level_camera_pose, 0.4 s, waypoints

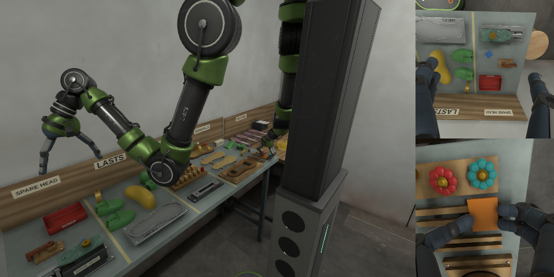R 396 674 1301, 0 100 0, 72 0 -70, 29, tips 0 -22 128, 12 24 131, -12 24 130. L -422 293 561, 0 100 0, -75 0 -66, 126, tips 0 75 145, 12 -74 147, -12 -74 147. Base. Camera 1504, -1 37 93, 100 2 0
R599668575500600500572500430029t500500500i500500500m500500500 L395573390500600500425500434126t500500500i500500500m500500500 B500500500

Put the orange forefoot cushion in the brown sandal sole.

R599667575500600500572500430024t500502500i500496499m500497499 B500501500
